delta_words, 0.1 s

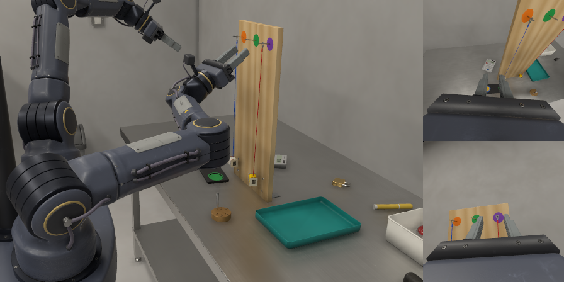R 81 200 1281, 71 -55 45, 53 0 -85, 46. L -116 228 1549, 80 59 9, 12 -1 -99, 23. Camera 1433, 1 35 94, 100 -1 0

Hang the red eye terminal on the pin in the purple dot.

R left 30 down 3 near 12 tipaway 0 open 7 L right 0 tipaway 0
